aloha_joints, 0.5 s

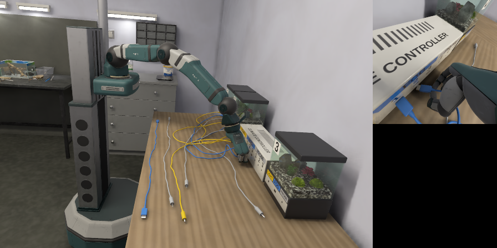R joints 37 75 49 34 46, 665 -409 6, 19 40 -90, 25 -90 -34, 1, tips 15 32 109, 19 52 108, 7 44 66. Torso joints 659. Base. Camera 384 -1316 491, 4 93 -35, 100 -2 8
[0.642, 1.310, 0.851, 0.591, 0.797, 0.01, 0.015, 0.032, 0.109, 0.019, 0.052, 0.108, 0.007, 0.044, 0.066, 0.659, 0.000, 0.000, 0.000]

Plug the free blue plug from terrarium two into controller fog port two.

[0.649, 1.265, 0.932, 0.545, 0.799, 0.00, 0.018, 0.043, 0.102, 0.021, 0.042, 0.102, 0.007, 0.045, 0.064, 0.659, 0.000, 0.000, 0.000]
